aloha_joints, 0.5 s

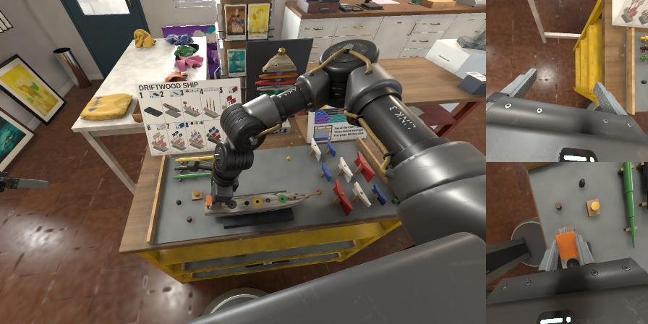R joints 95 13 -110 116 -52 -10 -74, 431 -5 917, 5 34 -94, 99 -13 1, 33. L joints 115 71 -123 98 -50 3 -81, 569 498 1004, 47 -17 -87, -34 -94 0, 110. Torso joints 755. Base. Camera 125 -19 1447, 62 -16 -76, -26 -97 0
[2.008, 1.240, -2.141, 1.716, -0.876, 0.050, -1.422, 1.00, 1.661, 0.234, -1.920, 2.019, -0.904, -0.171, -1.290, 0.30, 0.755, 0.000, 0.000, 0.000]

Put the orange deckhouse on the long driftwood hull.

[2.009, 1.240, -2.141, 1.717, -0.876, 0.050, -1.422, 1.00, 1.633, 0.235, -1.933, 2.009, -0.893, -0.196, -1.311, 0.00, 0.755, 0.000, 0.000, 0.000]
